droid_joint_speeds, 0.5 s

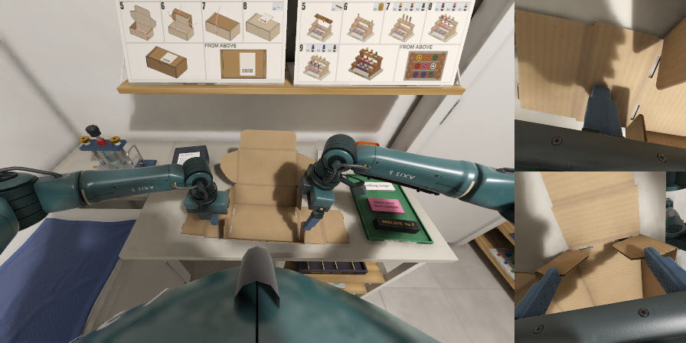R joints 69 45 -84 111 -105 79 -20, 414 -136 85, 3 15 -99, -100 7 -2, 107. L joints 67 38 -93 103 -110 77 -116, 413 132 15, -1 -3 -100, -6 -100 3, 0. Torso joints 456. Base. Head 0 46. Camera 108 0 545, 70 0 -72, 0 -100 0

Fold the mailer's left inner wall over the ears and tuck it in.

[-0.01, -0.04, -0.01, -0.01, -0.02, 0.01, 0.04, 0.51, 0.00, 0.00, 0.00, 0.00, 0.00, 0.00, 0.00, 1.00, 0.000, 0.000, 0.000, 0.000, 0.00, 0.00]
